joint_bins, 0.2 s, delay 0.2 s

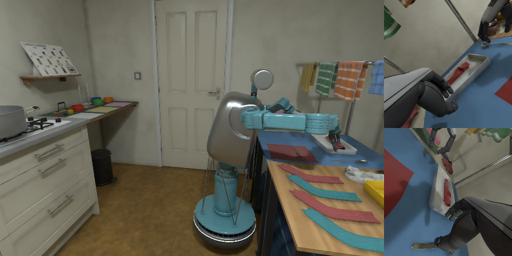R joints 116 38 -104 101 75 -37 6, 626 -78 861, 31 -1 -95, 46 88 13, 54, tips 15 12 125, 21 81 126, 4 82 126. L joints 71 54 -47 140 38 -93 62, 520 202 892, 24 -2 -97, -97 6 -24, 21, tips 15 -29 124, 21 -64 126, 4 -65 125. Torso joints 148. Base. Camera 3 -1363 1322, -18 94 -29, 98 18 0

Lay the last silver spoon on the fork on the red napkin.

112 115 149 81 173 108 40 144 128 128 128 128 128 128 128 128 128 128 128 128 128 128 128 128 55 128 128 128 128 128 128 128 128 128 128 128 128 128
